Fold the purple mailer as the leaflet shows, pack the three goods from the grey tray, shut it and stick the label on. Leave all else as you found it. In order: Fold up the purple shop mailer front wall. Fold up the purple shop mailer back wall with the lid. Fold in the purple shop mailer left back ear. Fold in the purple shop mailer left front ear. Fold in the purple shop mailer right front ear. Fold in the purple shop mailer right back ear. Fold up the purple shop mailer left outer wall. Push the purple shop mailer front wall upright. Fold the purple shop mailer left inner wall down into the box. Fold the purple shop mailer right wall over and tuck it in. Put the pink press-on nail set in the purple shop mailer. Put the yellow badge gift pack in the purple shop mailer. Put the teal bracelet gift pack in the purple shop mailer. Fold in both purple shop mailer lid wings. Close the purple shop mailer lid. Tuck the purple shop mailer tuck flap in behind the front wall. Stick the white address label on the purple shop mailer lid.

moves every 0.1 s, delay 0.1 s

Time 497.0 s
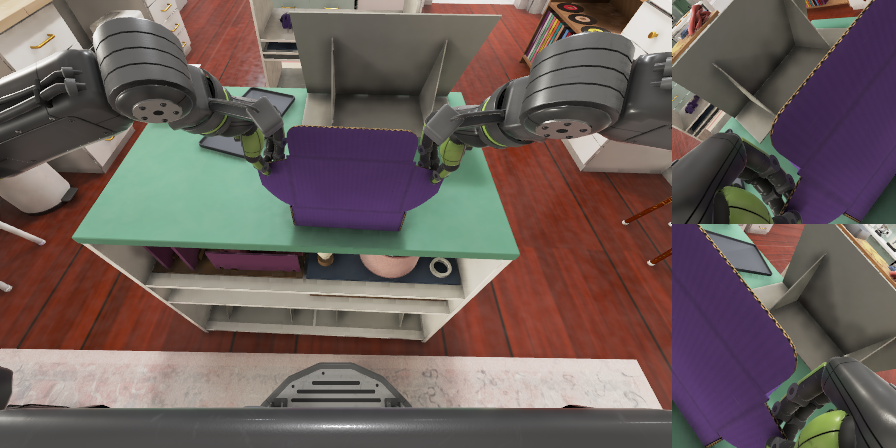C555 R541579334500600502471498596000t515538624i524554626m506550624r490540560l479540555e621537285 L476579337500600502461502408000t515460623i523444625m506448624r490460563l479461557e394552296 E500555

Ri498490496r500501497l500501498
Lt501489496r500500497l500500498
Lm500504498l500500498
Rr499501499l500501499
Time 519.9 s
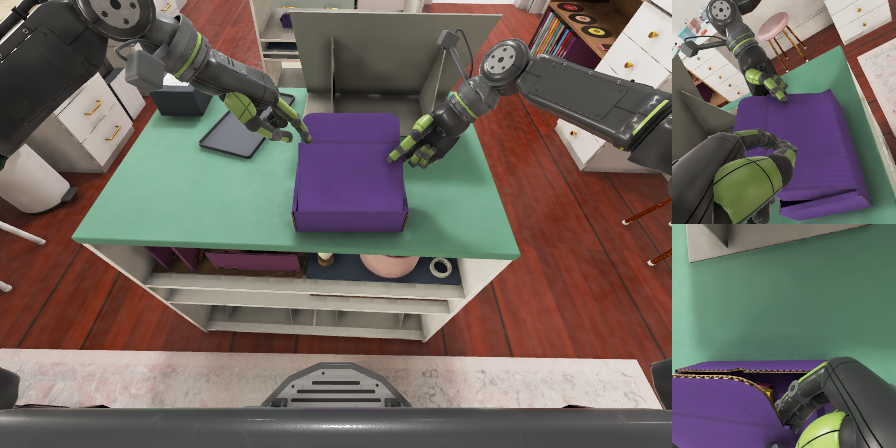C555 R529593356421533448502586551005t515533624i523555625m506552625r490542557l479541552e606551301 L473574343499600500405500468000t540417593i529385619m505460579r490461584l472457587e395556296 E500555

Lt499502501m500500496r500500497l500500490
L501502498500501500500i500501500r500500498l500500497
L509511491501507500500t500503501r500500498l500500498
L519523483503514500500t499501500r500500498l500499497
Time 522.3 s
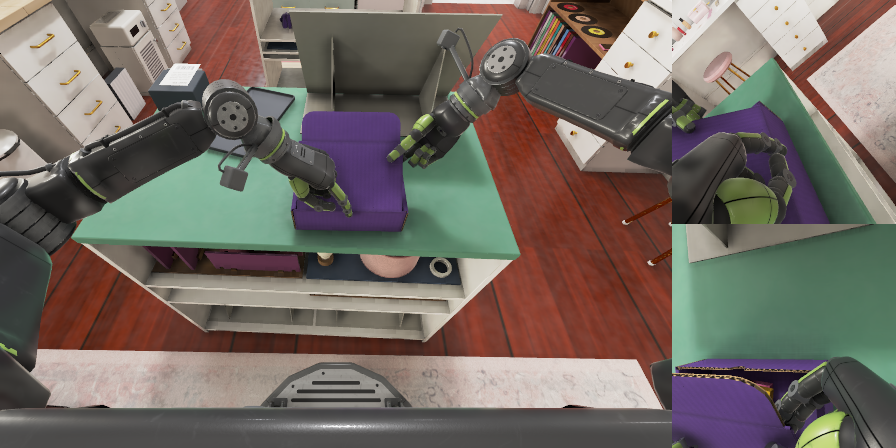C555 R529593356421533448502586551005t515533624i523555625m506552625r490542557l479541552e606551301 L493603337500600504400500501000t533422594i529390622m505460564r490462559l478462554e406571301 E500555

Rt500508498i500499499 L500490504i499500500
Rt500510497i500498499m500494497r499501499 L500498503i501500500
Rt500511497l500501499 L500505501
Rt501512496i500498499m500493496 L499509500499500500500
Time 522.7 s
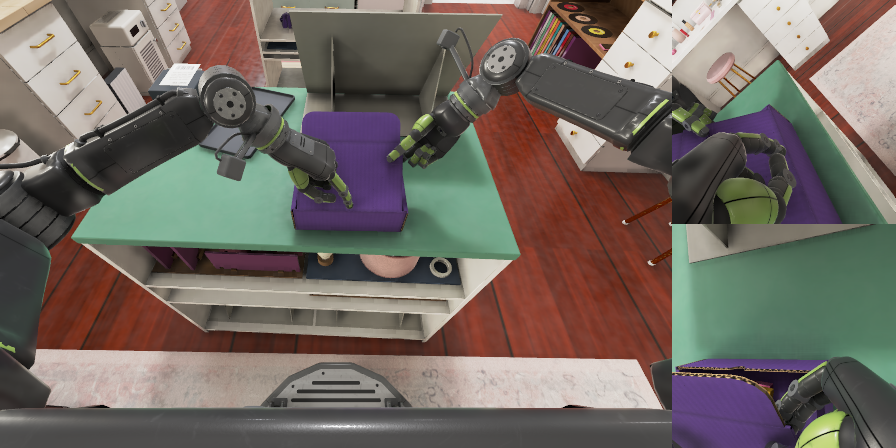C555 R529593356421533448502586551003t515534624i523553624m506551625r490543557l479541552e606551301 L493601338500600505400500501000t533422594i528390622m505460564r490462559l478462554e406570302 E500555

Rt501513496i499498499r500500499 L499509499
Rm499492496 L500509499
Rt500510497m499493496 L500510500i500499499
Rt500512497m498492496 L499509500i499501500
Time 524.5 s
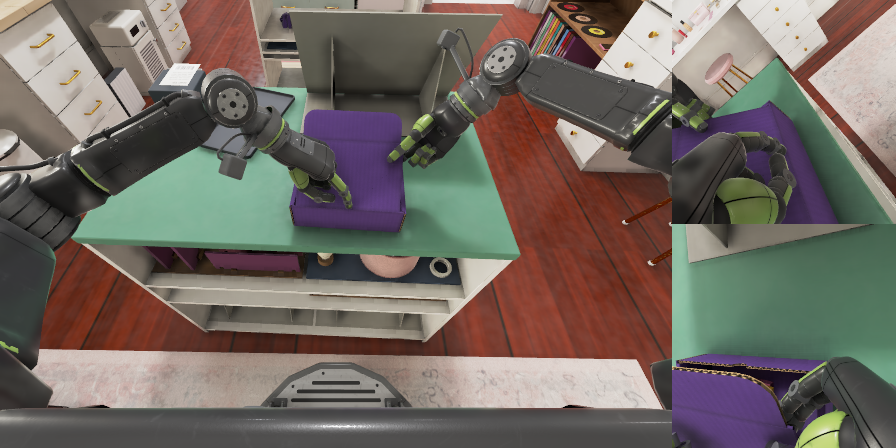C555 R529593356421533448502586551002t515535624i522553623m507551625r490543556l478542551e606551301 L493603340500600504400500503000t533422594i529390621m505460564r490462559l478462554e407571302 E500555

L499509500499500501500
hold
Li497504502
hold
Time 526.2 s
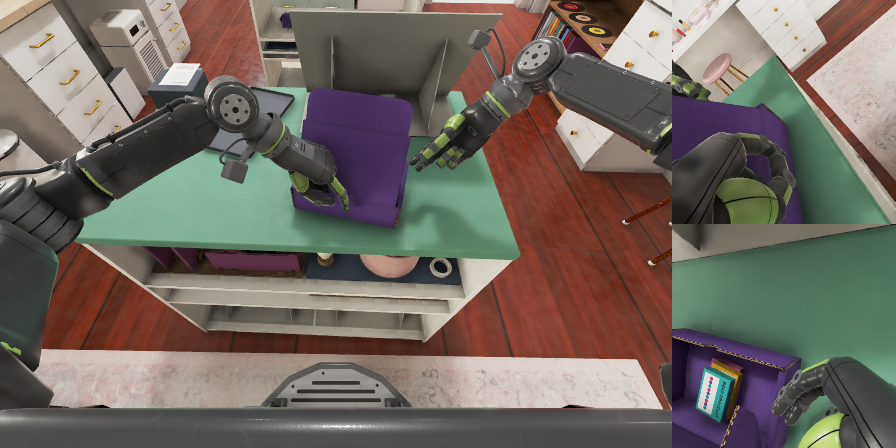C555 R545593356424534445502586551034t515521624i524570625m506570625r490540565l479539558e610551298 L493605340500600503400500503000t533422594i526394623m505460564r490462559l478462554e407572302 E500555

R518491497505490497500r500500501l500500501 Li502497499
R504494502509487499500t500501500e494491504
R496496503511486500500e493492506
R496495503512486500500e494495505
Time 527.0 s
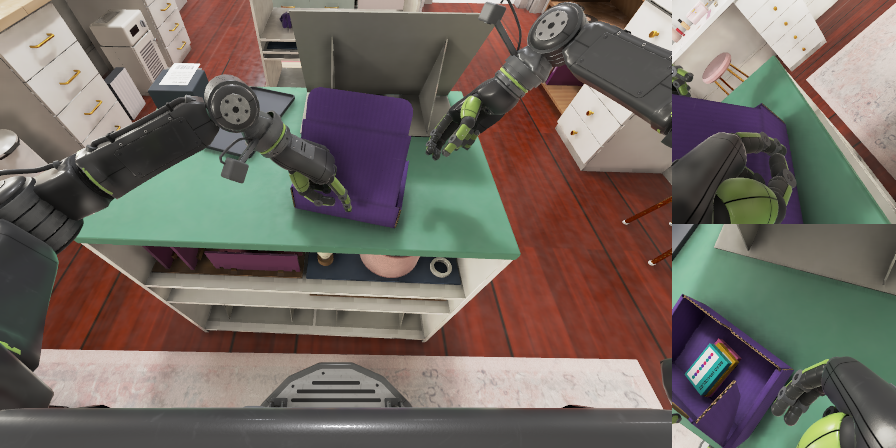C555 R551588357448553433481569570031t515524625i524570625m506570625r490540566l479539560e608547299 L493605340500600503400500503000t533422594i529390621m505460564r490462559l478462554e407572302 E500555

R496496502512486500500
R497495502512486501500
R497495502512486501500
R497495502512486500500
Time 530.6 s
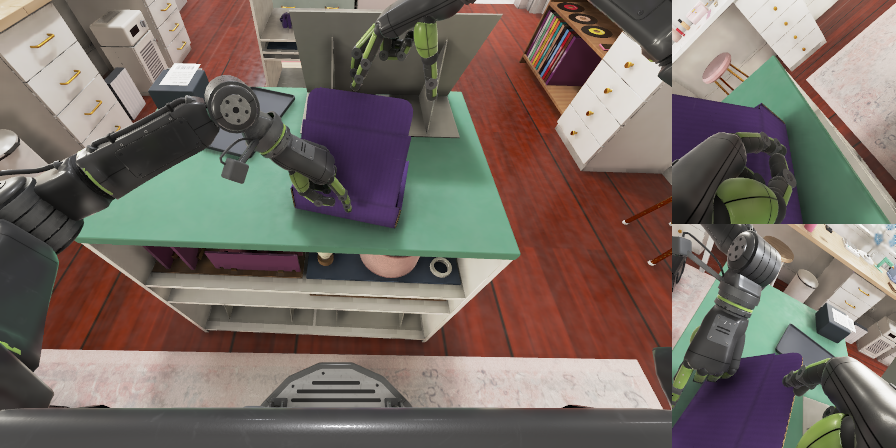C555 R522560360498600494405500531096t515488623i524606624m507606626r490540566l479539560e598536305 L493605340500600503400500503000t533422594i529390621m505460564r490462559l478462554e407572302 E500555

R472514507
R491519505
R503521505
R504520507500500500500e499505501
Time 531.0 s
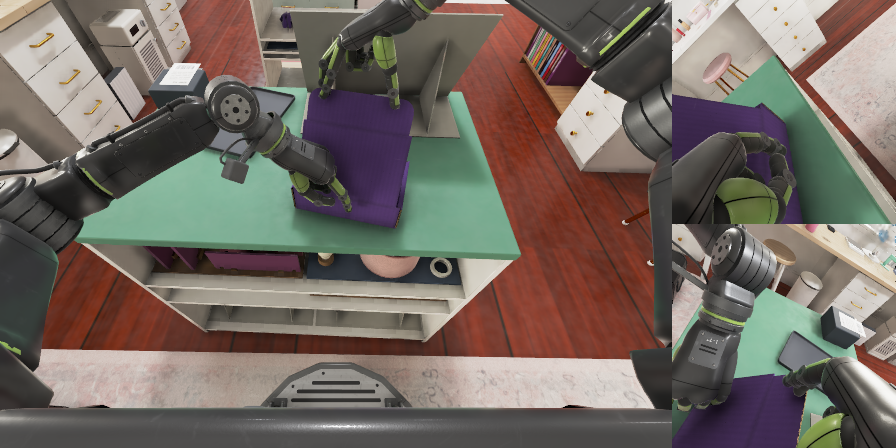C555 R512567363497599490405500531096t515488623i524606624m507606625r490540566l479539560e588540311 L493605340500600503400500503000t533422594i529390621m505460564r490462559l478462554e407572302 E500555

R504519510
R504517512
R504518513
R503517512m499500500
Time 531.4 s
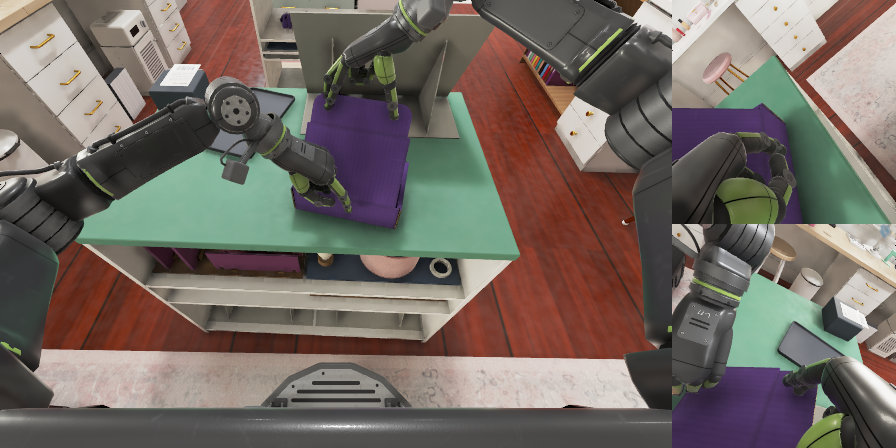C555 R514576369497599490405500531096t515488623i524606624m507606625r490540566l479539560e586543312 L493605340500600503400500503000t533422594i529390621m505460564r490462559l478462554e407572302 E500555

R503518511
R503519511 L500500500
R503519511 L500496505500504500500
R503519510 L499493510499507500500
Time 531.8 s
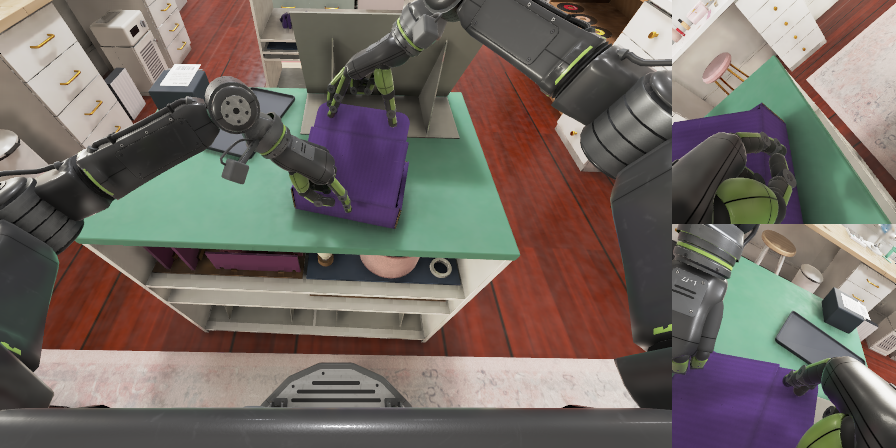C555 R515582373496599490405500531096t515488623i524606624m506606625r490540566l479539560e584546313 L493605340500600503400500503000t533422594i529390621m505460564r490462559l478462554e407572302 E500555

R503520509 L499492512499509500500
R503521508 L499491512499509500500
R503520507 L499491512498509500500
R502519506 L499492512498508501500
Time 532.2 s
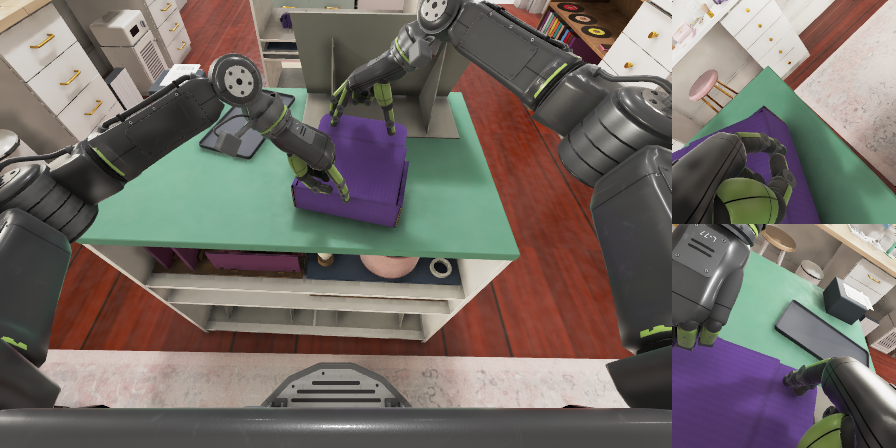C555 R516591377496599490405500531096t515488623i524606624m506606625r490540566l479539560e581551314 L492601345501600501401500517000t533422594i529390621m505460564r490462559l478462554e412570305 E500555

R501517505 L500497513494506502500
R501515504 L501501512490504503500
R502514503 L501502507492502502500
R502512502
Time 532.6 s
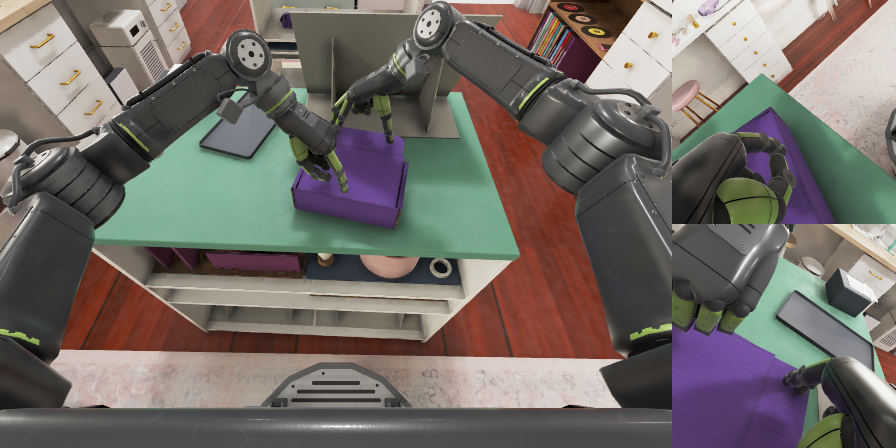C555 R516598380496599489405500531096t515488623i524606624m506607625r490540566l479539560e578555314 L492600350498600491403500525000t533422594i529390621m505460564r490462559l478462554e421567310 E500555

R500508500 L500500499
hold
hold
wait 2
L500503501493500502500
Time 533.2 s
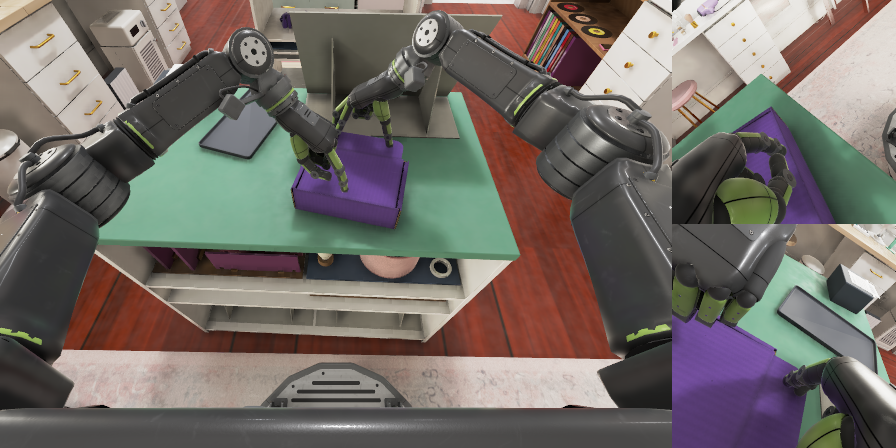C555 R517601380496599490405500531096t515488623i524606624m506606625r490540566l479539560e578556314 L492600351497599490403500525000t533422594i529390621m505460564r490462559l478462554e422567311 E500555

Rm501501499 L500505502486500504500
L501506501484500504500
L501506501484500505500
L501506501484500505500
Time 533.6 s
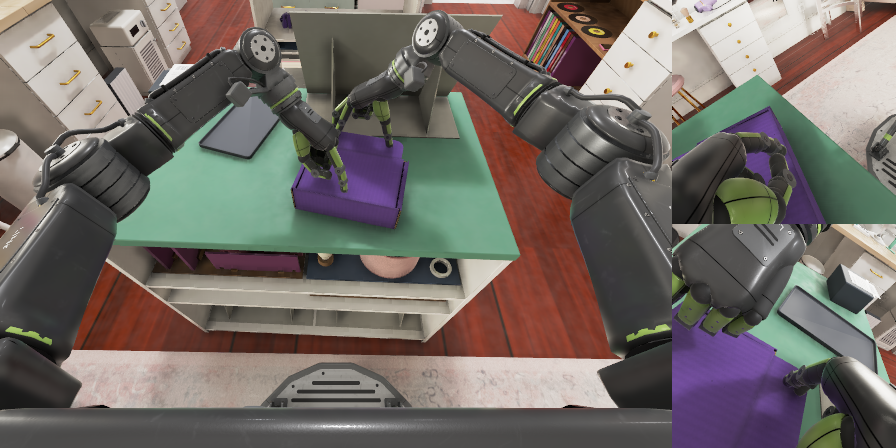C555 R517601380496599490405500531096t515488623i524606624m506607625r490540566l479539560e578556314 L492601351494596474403500525000t533422594i529390621m505460564r490462559l478462554e430566313 E500555

L501506500485500504500
Rm500500501 L500507499491500502500
L500508499
Rm500499501 L499508499
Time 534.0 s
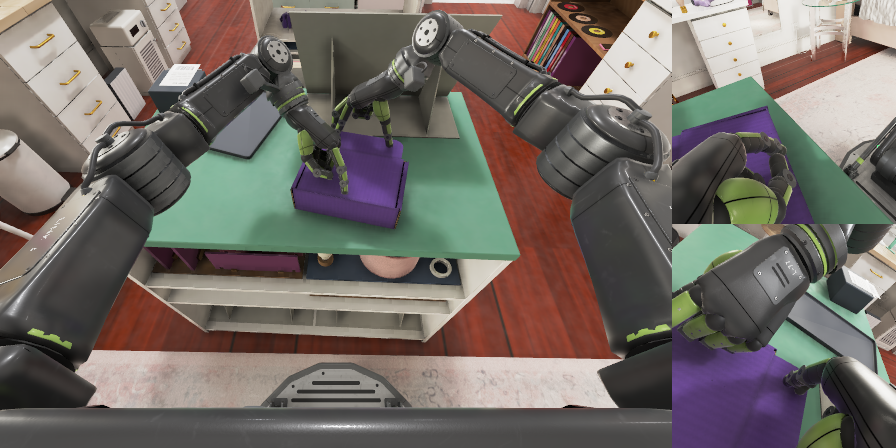C555 R516601380496599490405500531096t515488623i524606624m507607625r490540566l479539560e577556314 L492604351489588454403501525000t533422594i529390621m505460564r490462559l478462554e443565315 E500555

L499507499
L500507499
L500508498
L500507498
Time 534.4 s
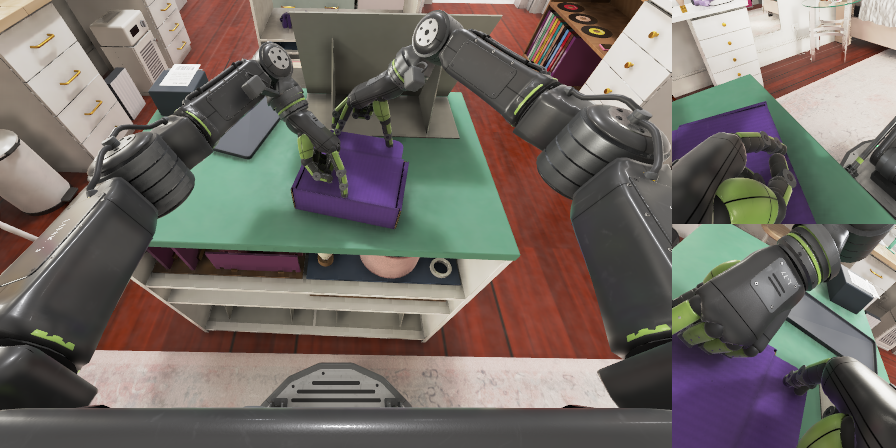C555 R517601380496599490405500531096t515488623i524606624m506607625r490540566l479539560e578556314 L492606351490588454403501524000t533422594i530389621m505460564r490462559l478462554e443566315 E500555

L500506498501501502500i497502501
Rm500499500
Li496503501
R501501500 Li496504501
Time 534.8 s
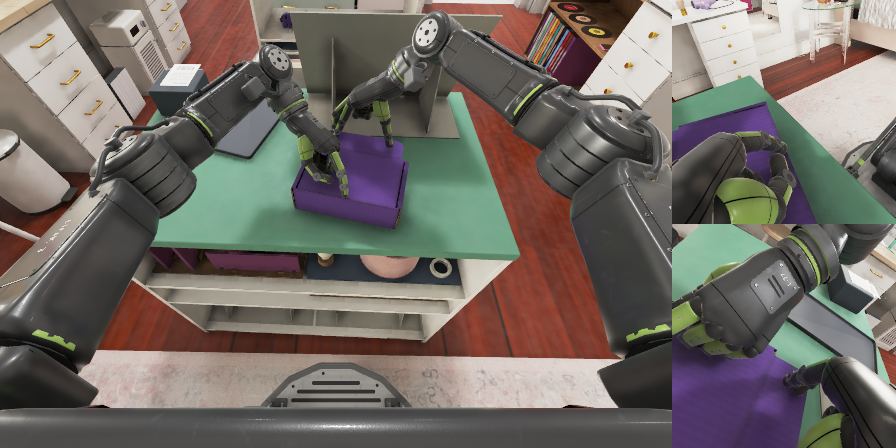C555 R517601380496599490405500531096t515488623i524606624m506606625r490540566l479539560e578556315 L492606351490588454403502525000t533422594i531388621m505460564r490462559l478462554e444566315 E500555

R502503504 Li495504502
R503506508
R502510508 Li495504502
R501512505m499500500 Li495505502
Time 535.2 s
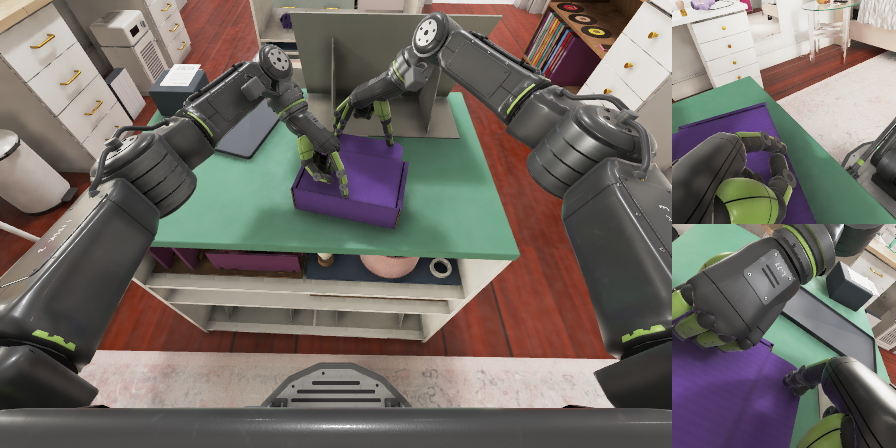C555 R517602383496599490405500531096t515488623i524606624m507606625r490540566l479539560e575557315 L492606351490588454403502525000t533422594i530389621m505460564r490462559l478462554e444566315 E500555

R502514503
R502517502
R501519502 Li495505502
R501519502i500499500e494502500
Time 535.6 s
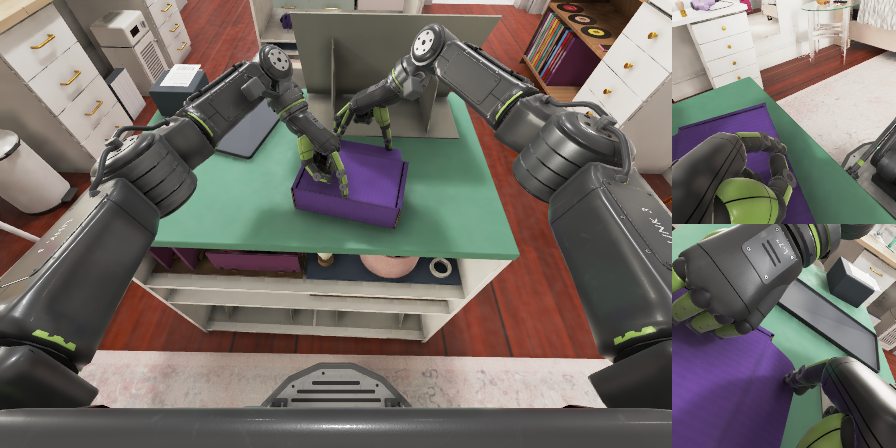C555 R518607385496599490405499531096t517487623i524607624m506606625r490540566l479539560e572559316 L492606351490588454403503525000t533422594i529389621m505460564r490462559l478462554e444566316 E500555

R502517501 Li495506502e500497501
R501515500t499502501
R501514500m501500500
R501515500t499503501i500496502 Li495506502
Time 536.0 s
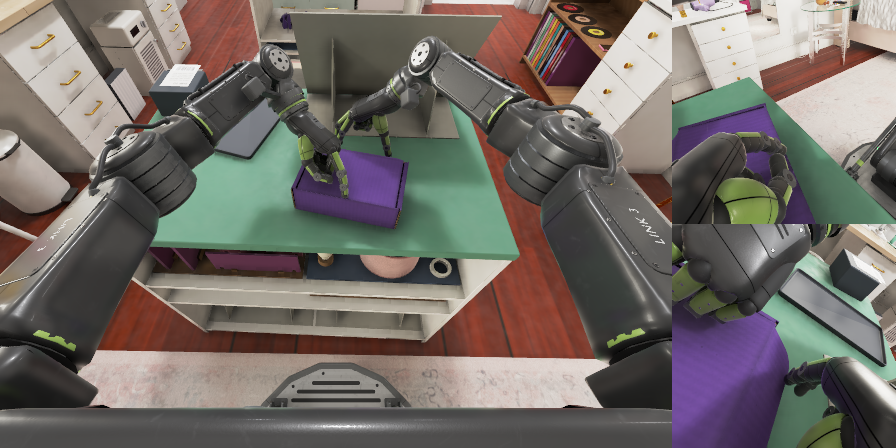C555 R518613385496599490405499531096t515486623i524608623m506606625r490540566l479539560e569560316 L492606351490588454403503525000t533422594i529390621m505460564r490462559l478462554e444566316 E500555

R500514499 L499507499
R499512498t501502501
R499507498i501497501
Rt502500500 Li494507502
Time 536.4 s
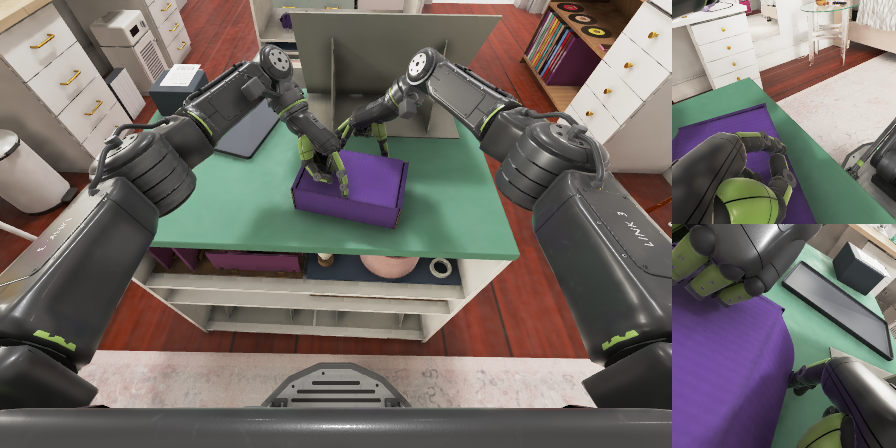C555 R518617386496599490405500531096t513489623i523605624m507606625r490540566l479539560e568562316 L492606351491588454403503526000t533422594i530389621m505460564r490462559l478462554e444566315 E500555

Rt502500500
Rt503500500i502499500
Rt503499500i502500500
Li494507503
hold
Rt503499500i502500500 Li493507503
L499506499505499503500
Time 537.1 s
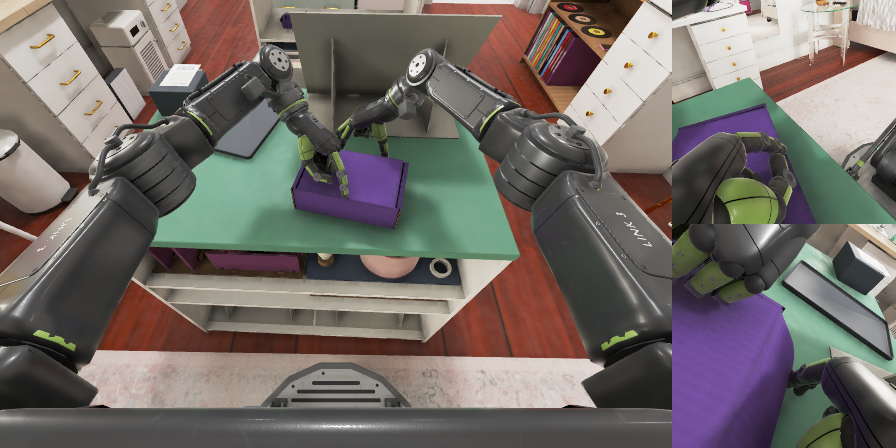C555 R518617386496599490405500531096t515488623i523605625m507606625r490540566l479539560e567563316 L492606351491588454403503525000t533422594i529390621m505460564r490462559l478462554e444566315 E500555

R499501495 L499505498512499501500i493508502
R499499493i501499500 L499504498517499499500
R498496492i501498500 L498504497518499498500
R498493492t504498499 L498504497517499499500
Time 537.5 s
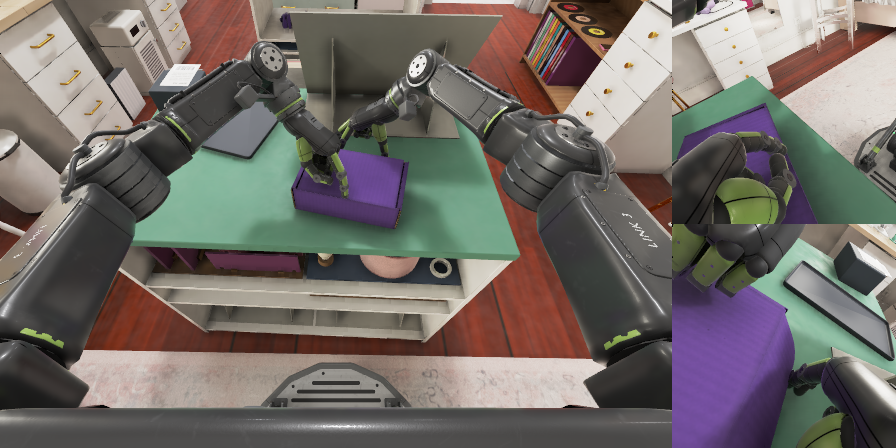C555 R518617385496599490405500531096t514489623i523604624m507606625r490540566l479539560e569563315 L493605351494595469403503526000t533422594i530390621m505460564r490462559l478462554e435567314 E500555

R497490491i502497501 L498504498516499499500
R497489491i502497501 L499505499513498499500i493508503
R497489491t506498499i502495501 L499506499510498500500
R498489491t504498500i502494502 L499506500508498501500
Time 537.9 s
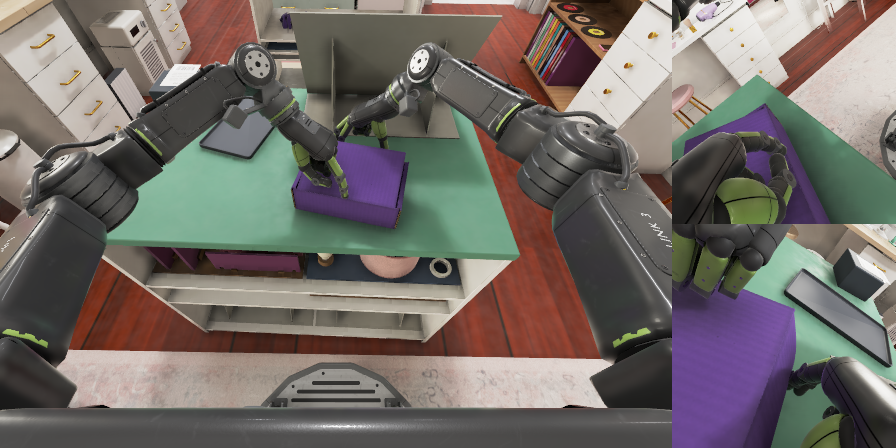C555 R517612382496599490405500531096t515488623i523602625m507606625r490540566l479539560e574561315 L492605351500599488404503526000t533422594i529390621m505460564r490462559l478462554e424570311 E500555

R498489490t503499500 L499507500506498502500
R499489491t503499500i501495502 Li493508503e496496500
R499489492i501494501
R499489492t505499500
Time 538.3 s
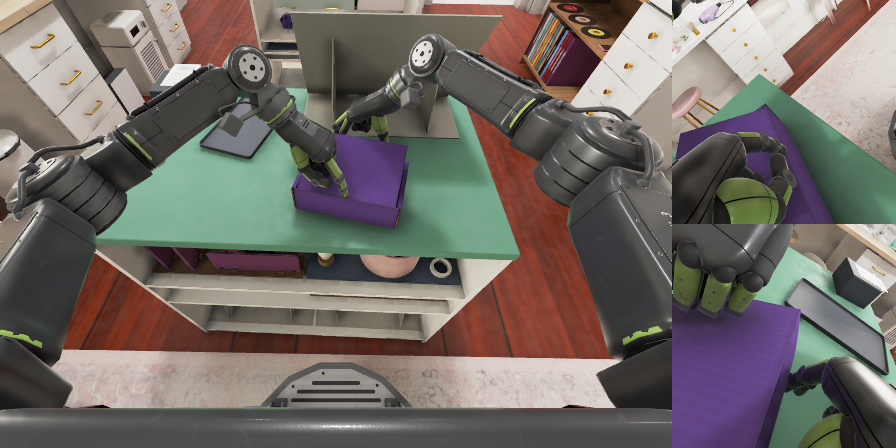C555 R517607380496599490405500531096t516487623i524599626m507606625r490540566l479539560e579559314 L492604351502600493404503527000t533422594i529390621m505460564r490462559l478462554e421570310 E500555

R499489492t504499500i501497501
R498490491t503500500i500498501
R498493489t501500499i500499500 L500508502
R498495489 Li493508502
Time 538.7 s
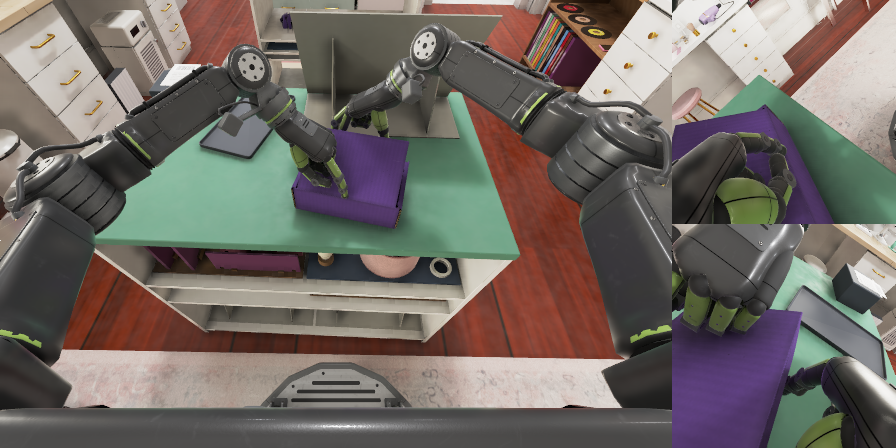C555 R516603377497599490405500531096t516488623i523595627m507606625r490540566l479539560e581557314 L492604351502600494404503527000t533422594i529390622m505460564r490462559l478462554e420569310 E500555

R498497493i501502499
Rt505498500 Ll500500501
Rt503499500i501502500
Rt503499499
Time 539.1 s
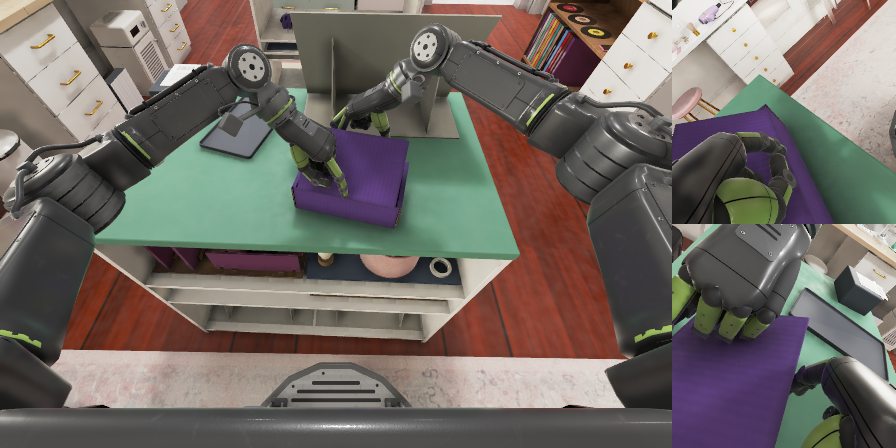C555 R516602375497599490405500531096t516488623i523595627m507606625r490540566l479539560e583557313 L492604351502600494404503527000t533422594i529390621m505460564r490462559l478462554e420569310 E500555

Rt504499499
Rt505499499i501503499
Rt502500500 Ll500500501
Rt501501500i501504499
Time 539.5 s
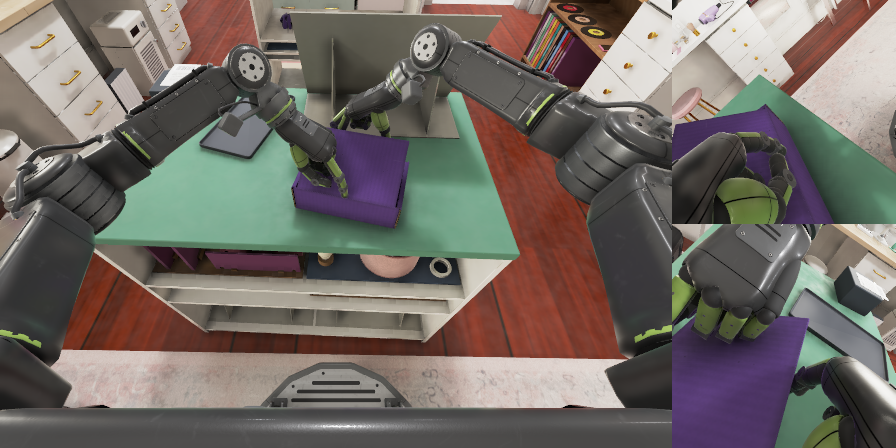C555 R515602375497599490405500531096t516488622i523596627m507606625r490540566l479539560e583557313 L492604351502600494404503527000t533422594i529390621m505460564r490462559l478462554e420569310 E500555

Rt503502500i501502499
Rt501504501i501502500
Rt503503501i501501500
Rt500503501 Ll499500500
Rt501502500
Rt504501500
Rt503501500i501502499
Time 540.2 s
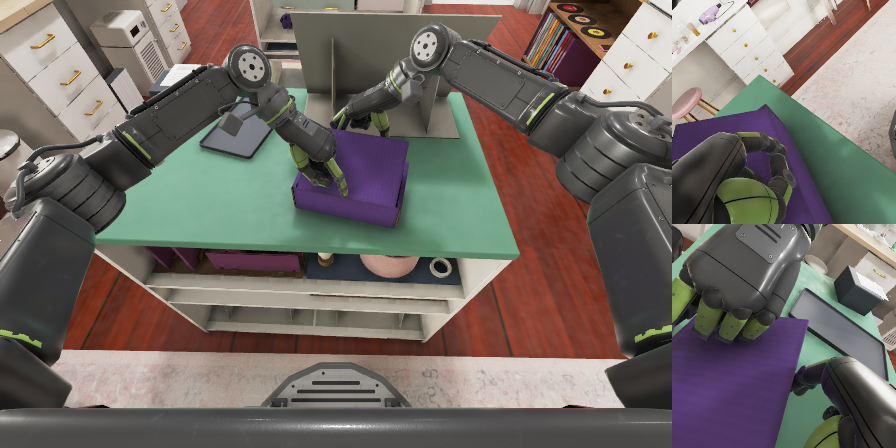C555 R515602375497599490405500531095t515491622i523598626m507606625r490540566l479539560e583557313 L492604351502600494404503527000t533422594i529390621m505460564r490462559l478463554e420569310 E500555

Rt501501500
Rt503500501 Ll501500500
Ri502501500
Rt501501500
Rt503501500i501499501
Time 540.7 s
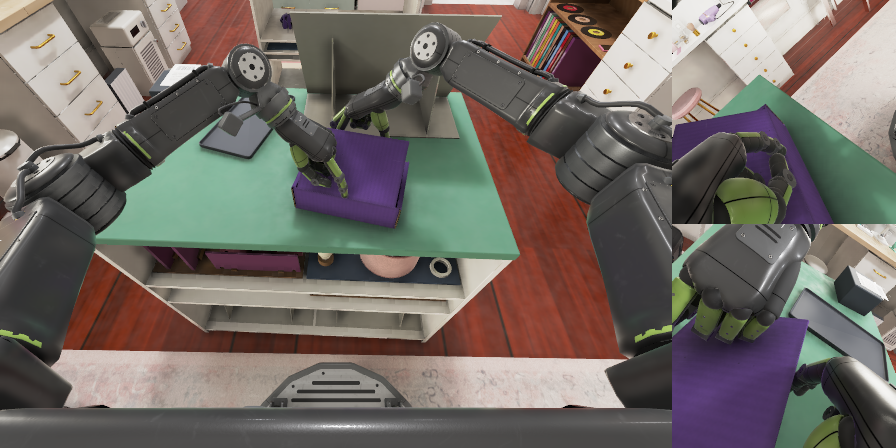C555 R515602375497599490405500531096t516491623i523598626m507606625r490540566l479539560e583557313 L492604351502600494404503527000t533422594i529390621m505460564r490462559l478463554e420569310 E500555

hold
Rt503500500
Li494507503
Rt503500500
Ri501500499
